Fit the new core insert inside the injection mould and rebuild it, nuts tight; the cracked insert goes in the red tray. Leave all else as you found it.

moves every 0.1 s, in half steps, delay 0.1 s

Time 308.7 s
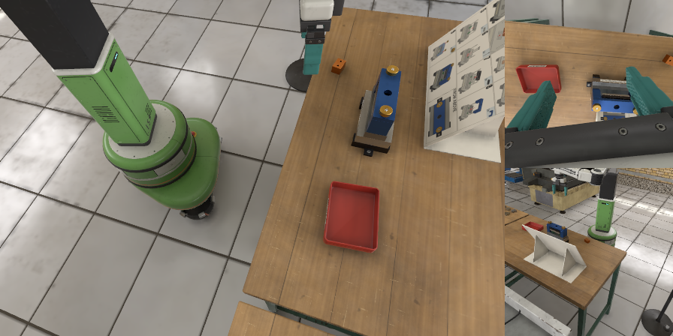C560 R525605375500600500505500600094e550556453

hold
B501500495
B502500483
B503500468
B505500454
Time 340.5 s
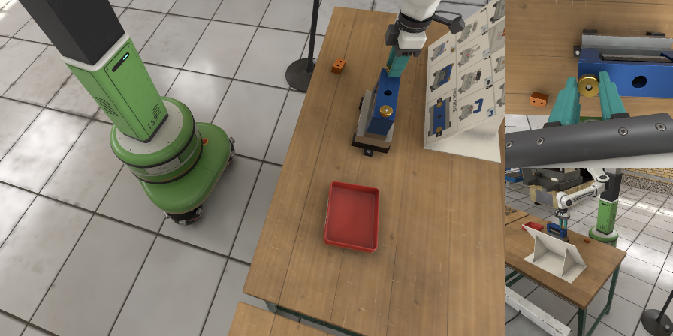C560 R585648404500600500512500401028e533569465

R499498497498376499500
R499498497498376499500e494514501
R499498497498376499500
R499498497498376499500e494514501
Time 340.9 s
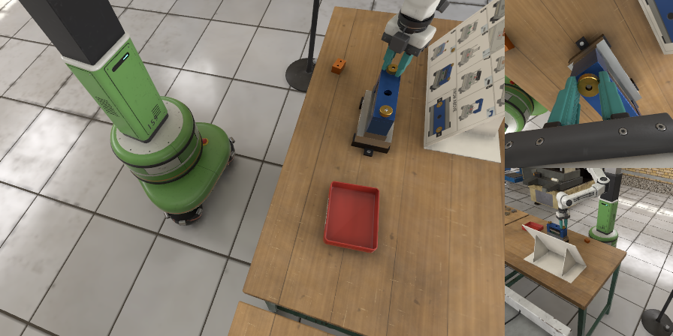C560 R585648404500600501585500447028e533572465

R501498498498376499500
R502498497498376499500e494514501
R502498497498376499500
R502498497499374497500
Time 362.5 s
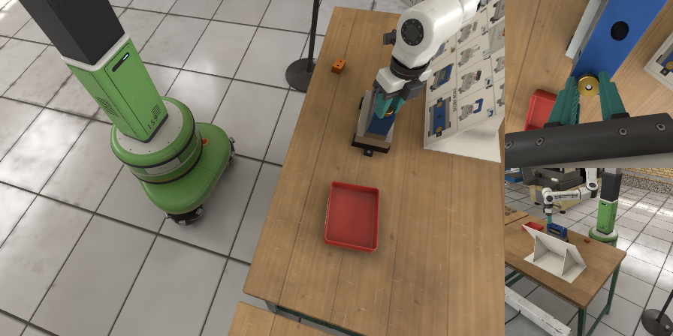C560 R574648370500600500583500555028e538584444

R500500500498376499500
R500500500500376500500e488528497
R500500500500376500500
R498500499498376499500
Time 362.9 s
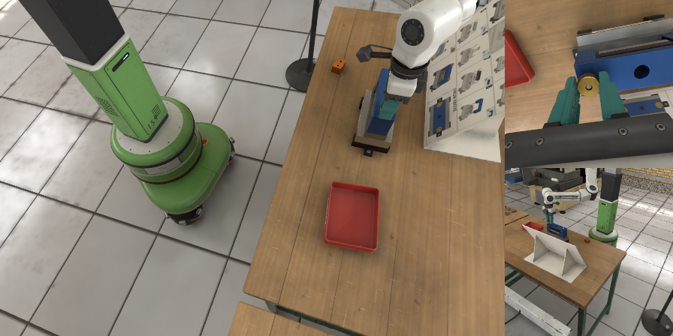C560 R574648370500600500510500600028e535589443

R498500499500376500500e485530493
R500500500500376500500
R500500500498376499500
R500500500498376499500e483532489
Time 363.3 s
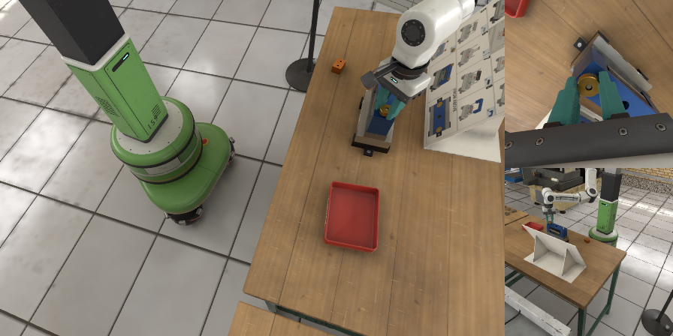C560 R574648370500600500429500570028e532596441

R500500500498376499500
R500500500498384499510
R500500500498424499508e488520492
R500500500498470499500
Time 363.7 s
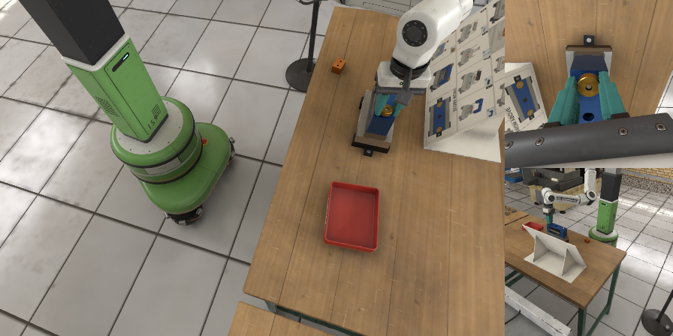C560 R574648370500600500400500502028e529602439

hold
hold
hold
R498498499500508500500
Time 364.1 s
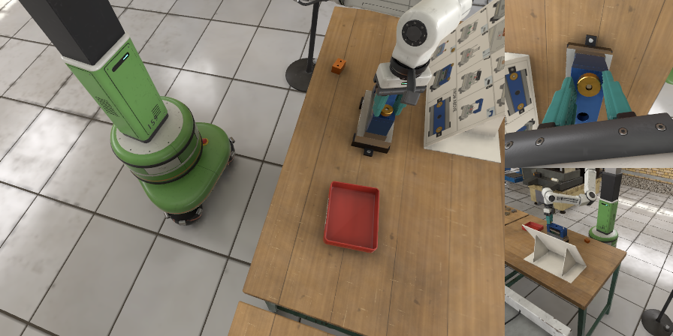C560 R574648370500600500400500500036e529602439

R498498499500550500500
R500498500500594500500e516474512
R501500503500618500500
R499500502500624500500e518464513
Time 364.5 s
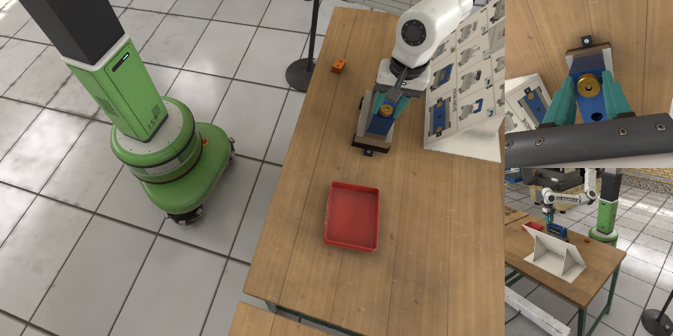C560 R574648370500600500415500553036e531598441

R500498500500624500500
R500498500501624498500
R500500500500624500500e516468508
R498498499502624501500
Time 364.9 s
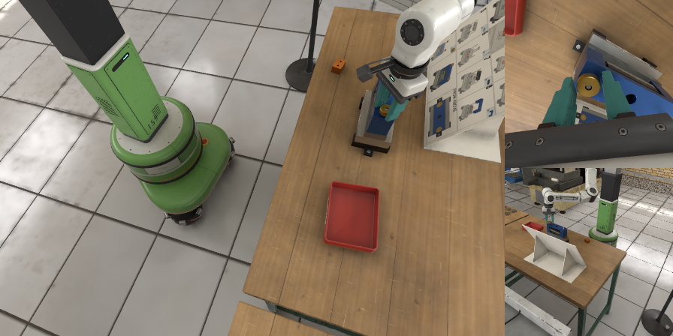C560 R574648370500600500488500599036e534591443

R500498500502624501500
R498500499500624500500e513472506
R500500500500624500500
R499498502500624500500
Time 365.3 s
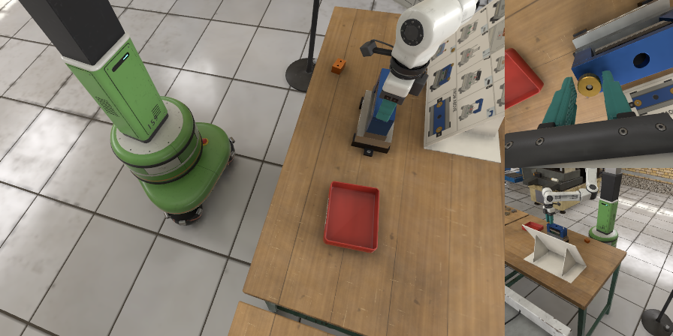C560 R574648370500600500570500572036e537585444

R500498500500624500500e510472504
R500498500500624500500
R500500500500624500500
R498500499500624500500e509476501
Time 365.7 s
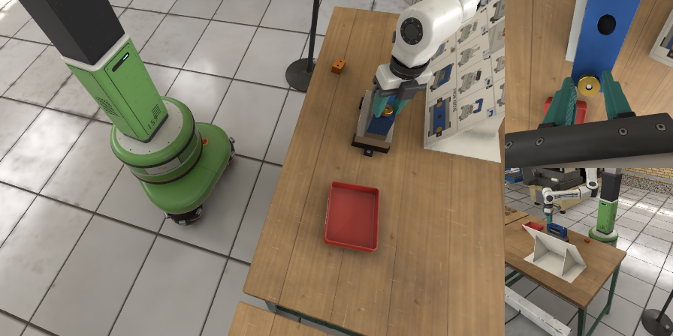C560 R574648370500600500600500491036e539580445

R500500500500624500500
R500498500500624500500
R500500500500624500500e506478502
R500498500501624498500
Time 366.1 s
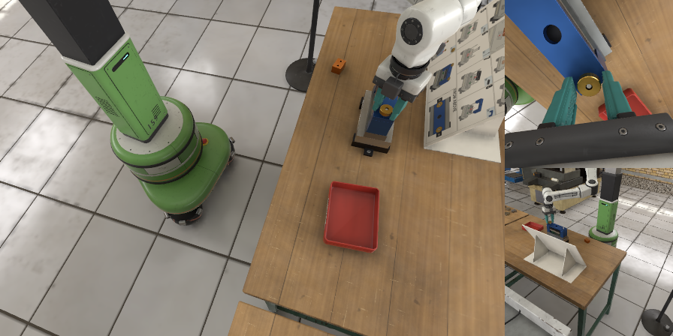C560 R574648370500600500556500417036e541575445

R500498500501624498500
R500500500500624500500
R499500502500624500500e506482499
R499500502500616500464
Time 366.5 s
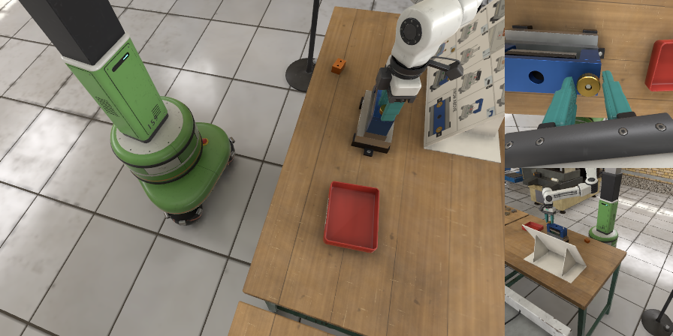C560 R574648370500600500470500405036e542572445

R500498500500574500500
R500500500500528500500
hold
R500498500500500500500
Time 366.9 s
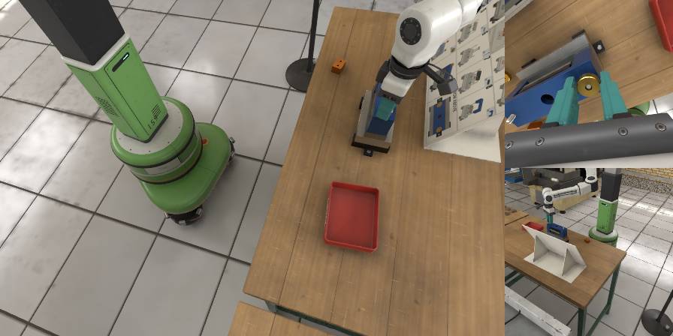C560 R574648370500600500441500419029e542571444

hold
hold
hold
R498498499500450500500
R498498499500402500500e497508501
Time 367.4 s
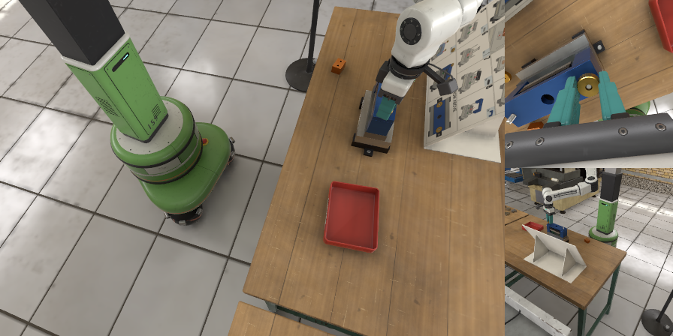C560 R574648370500600500451500413028e542571444

R498498499500378500500
R500498500499376502500
R500498500497376501500e495516504
R500498500498376499500
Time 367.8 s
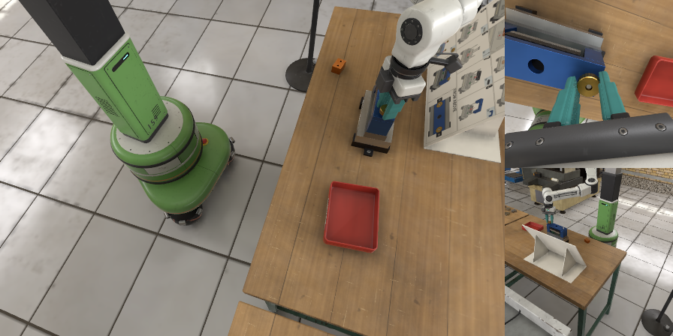C560 R574648370500600500536500407028e541574445

R498498499500376500500
R498498499498376499500e492522502
R498498499498376499500
R500498500498376499500e493518500
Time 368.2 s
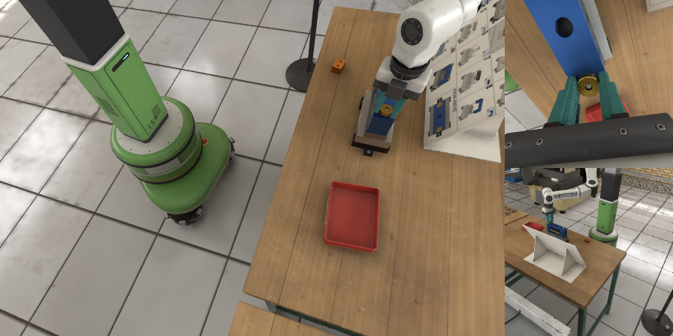C560 R574648370500600500595500469028e539579445

R500498500498376499500
R500498500498374499500e493520500
R498498499498374499500
R498498499500376500500
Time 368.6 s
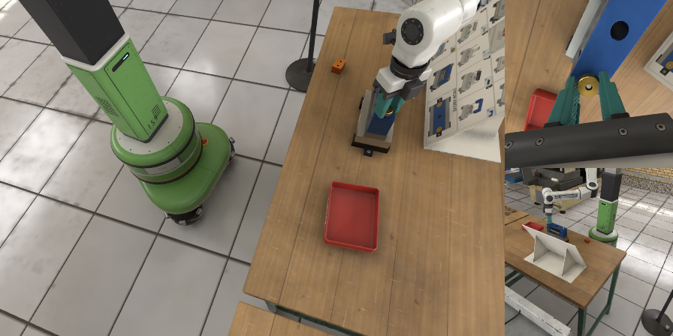C560 R574648370500600500583500555028e538583445

R498498499500376500500e489526498
R498498499500376500500
R500498500500376500500
R500498500498376499500e486528496
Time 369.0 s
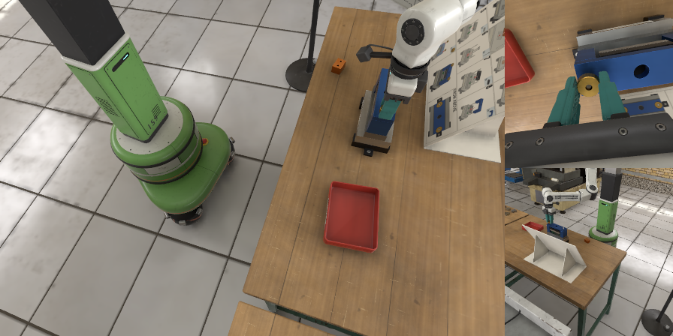C560 R574648370500600500510500600028e535589443

R500498500498376499500
R498498499500376500500e486528491
R498498499498376499500
R498498499498376499500e485530490
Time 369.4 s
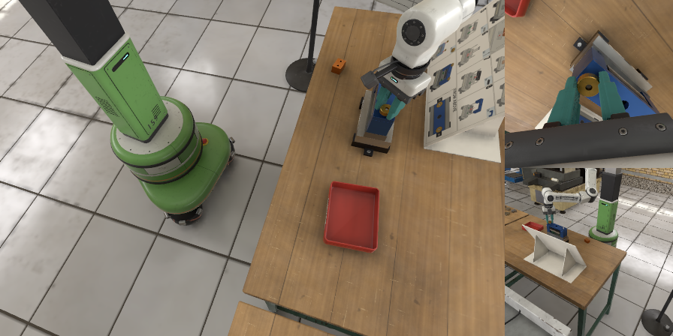C560 R574648370500600500429500570028e532596442

R500498500498376499500
R500498500498384499510
R500498500498426499508
R500498500498470499500e497504501
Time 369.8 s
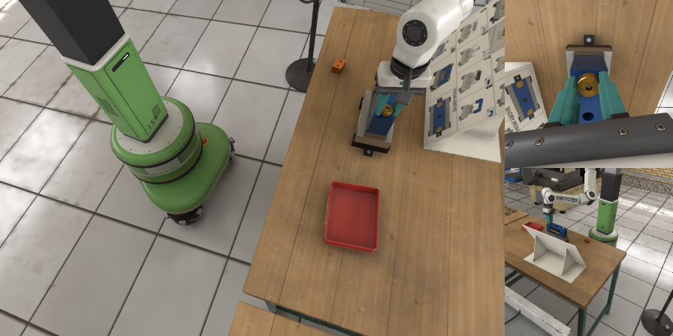C560 R574648370500600500400500502028e529602439

hold
hold
R498500499
R497500501500508500500
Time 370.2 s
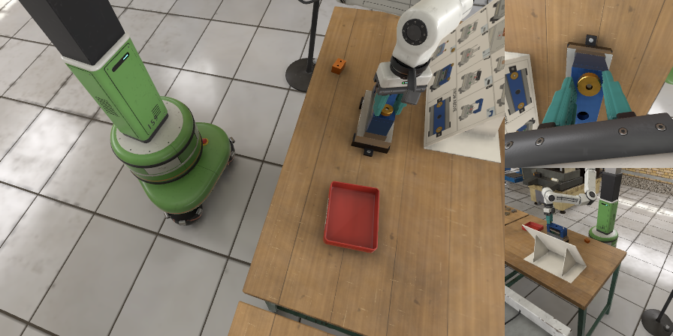C560 R574648370500600500400500499036e529601439

R500500500500550500500
R500500500500596500500
R500500500500620500500e518466513
R500498500500622500500
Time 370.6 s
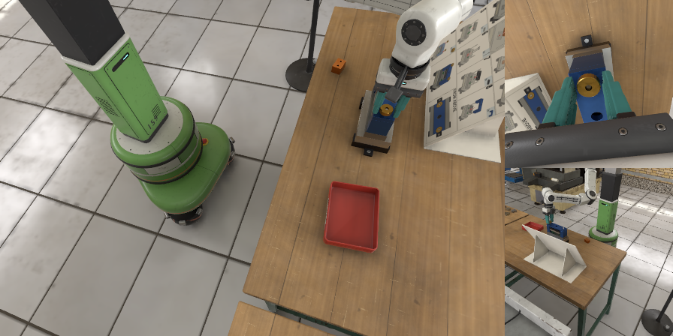C560 R574648370500600500415500553036e531597441

R499498502500624500500
R497500501502624501500e517466511
R500498500501624498500
R501498498500624500500
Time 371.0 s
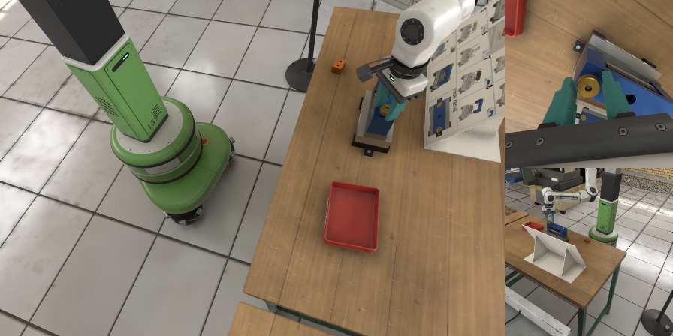C560 R574648370500600500488500599036e535590443

R500498500500624500500e513470506
R500500500502624501500
R500498500500624500500
R498500499500624500500e511472505
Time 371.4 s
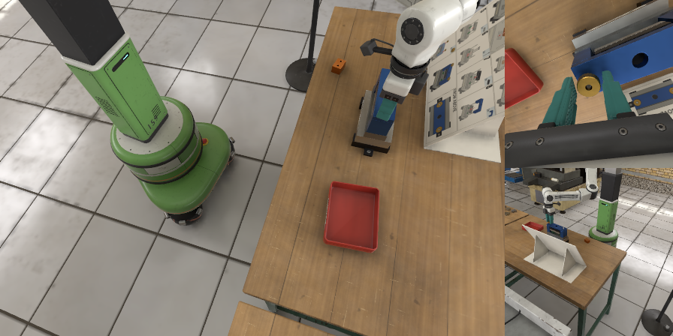C560 R574648370500600500570500572036e537585444

R499500502500624500500
R500498500500624500500
R500498500500624500500e509474501
R500498500500624500500
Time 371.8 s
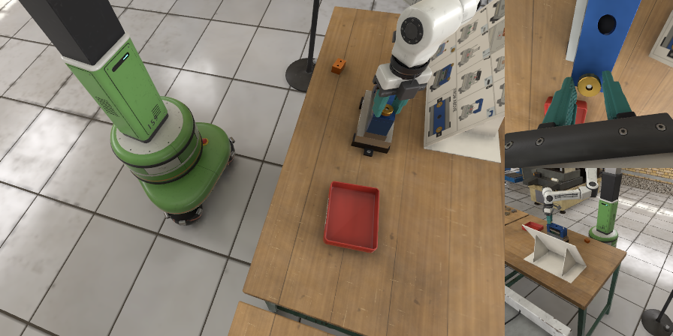C560 R574648370500600500600500491036e539579445

R500498500500624500500
R498500499500624500500e507480500
R500500500501624498500
R500498500501624498500
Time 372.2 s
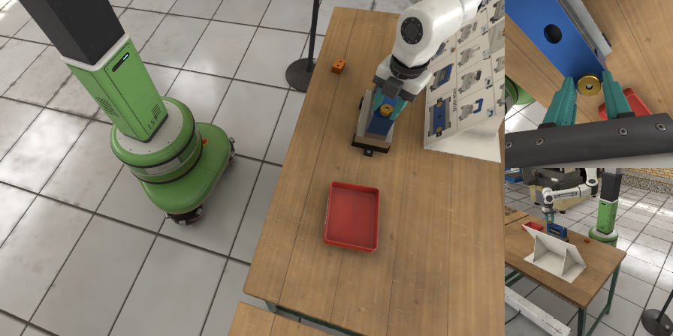C560 R574648370500600500556500417036e541575445

R500500500500624500500e506482499
R500500500500624500500
R499498502500624500500
R498498499500616500464e505486496
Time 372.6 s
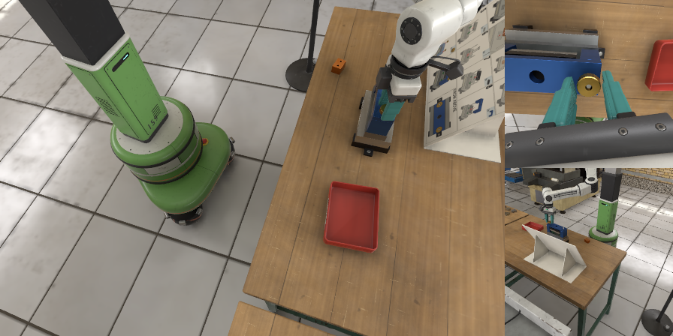C560 R574648370500600500470500405036e542572445

R502498501500574500500
R500500500500530500500
hold
hold
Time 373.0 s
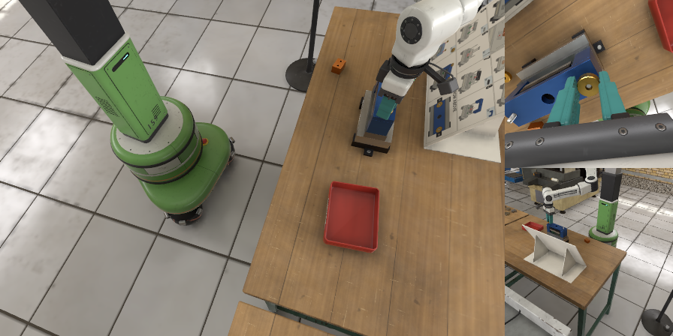C560 R574648370500600500440500420028e542570444

hold
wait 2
R500500500500450500500
R500500500500400500500e497510501
R498500499500376500500
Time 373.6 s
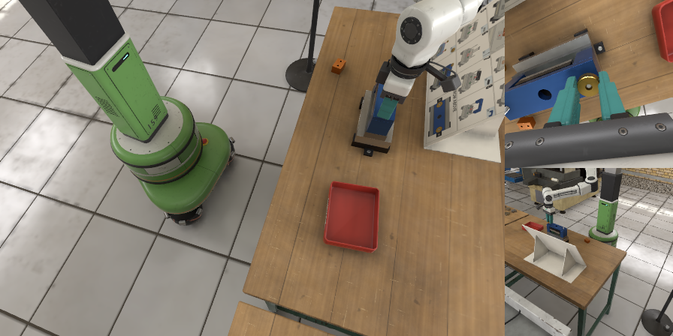C560 R574648370500600500471500404028e542571444

R498498499500376500500
R498498499498376499500e494514506
R500498500498376499500
R500498500497376501500
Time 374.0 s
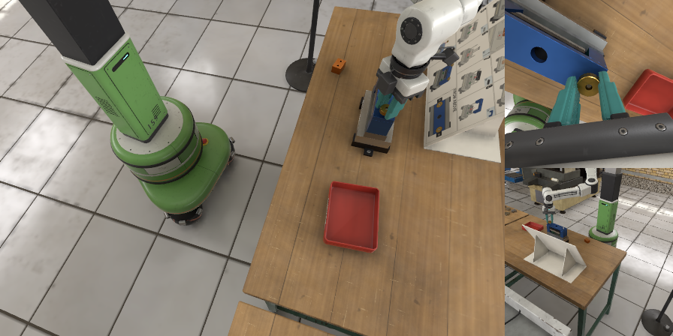C560 R574648370500600501556500417028e541575445

R498498499497376501500e493518503
R498498499498376499500
R498498499500376500500
R498498499498376499500e492522502
